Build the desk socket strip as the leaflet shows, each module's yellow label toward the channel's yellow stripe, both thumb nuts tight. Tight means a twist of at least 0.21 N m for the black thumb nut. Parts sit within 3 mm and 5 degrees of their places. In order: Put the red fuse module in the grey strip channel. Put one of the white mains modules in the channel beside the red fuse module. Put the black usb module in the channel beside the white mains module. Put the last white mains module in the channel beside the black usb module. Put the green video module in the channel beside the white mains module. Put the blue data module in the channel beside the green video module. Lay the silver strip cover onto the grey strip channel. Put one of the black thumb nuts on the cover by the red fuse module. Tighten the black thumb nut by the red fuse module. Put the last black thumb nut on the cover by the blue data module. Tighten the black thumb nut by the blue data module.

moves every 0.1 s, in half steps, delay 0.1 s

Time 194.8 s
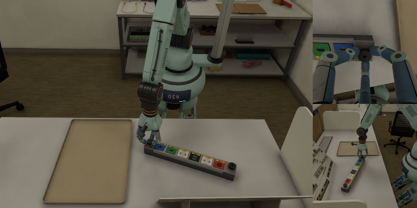C538 R498696443500600500435500576026t500479646i519509646m483511647e515560486

Rt500496500i504503500m495502500
Rm497501500
R500498500i501501501
R500480500
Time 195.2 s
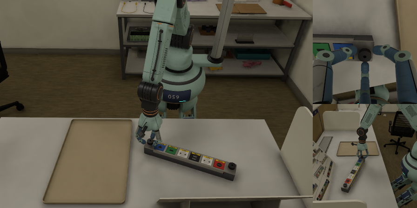C538 R498696443500600500435500576036t500474646i523513646m477513647e515560486

R501458504
R504432516
R509414529
R512420540
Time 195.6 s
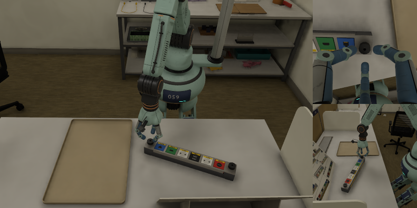C538 R499688445500600500435500576037t500474646i523513647m477514647e517555492

R513436545t500495500i504502500m496502500
R511454538t500483500i514508500m486508500
R509470527
R505486514
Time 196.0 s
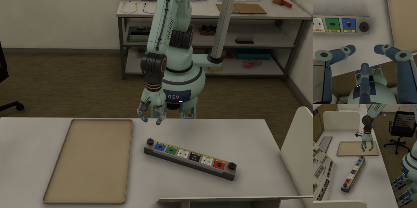C538 R502673454500600499435501576056t500463647i531518647m470518647e522544508

Rt500497500
R500500500m498501500
hold
hold
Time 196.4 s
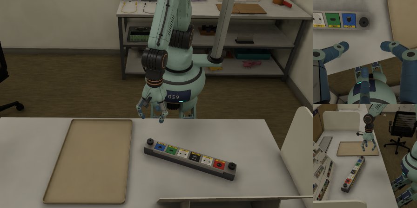C538 R502671455500600500435500576069t500457646i537521647m463521647e522544509

hold
hold
hold
hold
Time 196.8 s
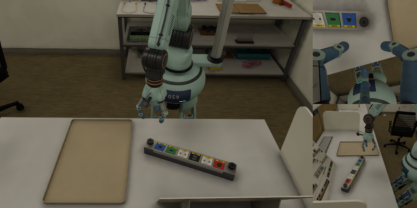C538 R502671455500600500435500576070t500457646i537521647m463522647e522544509

hold
hold
hold
hold
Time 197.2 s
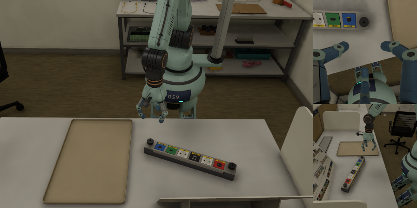C538 R502671455500600500435500576070t500457646i537521647m463522647e522544509

done
